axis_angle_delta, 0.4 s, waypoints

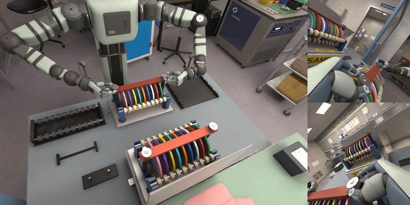R 481 -127 182, 9 99 -14, 100 -9 0, 13, tips 12 21 104, 13 54 105, 6 38 52, -8 35 48. L 485 130 181, -56 -82 -13, -82 57 1, 13, tips 13 -20 105, 13 -53 104, 6 -38 53, -8 -35 47. Base. Camera 1009 -220 734, -55 32 -77, 41 91 9

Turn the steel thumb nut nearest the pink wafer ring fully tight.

right position: 0.0 0.0 0.0; rotation: 0.00 0.02 -1.00 8.9; gripper: 0.0; thumb: 0.5 3.9 -2.0; index: 0.8 -3.6 -2.2; middle: 0.0 0.0 0.0; ring: -0.1 0.1 -0.1
left position: 0.0 0.0 0.0; rotation: 0.00 -0.03 -1.00 9.4; gripper: 0.0; thumb: 0.5 -4.2 -2.2; index: 0.7 3.4 -2.1; middle: 0.0 0.0 0.0; ring: 0.0 0.0 0.0
base: 0.0 0.0 0.0
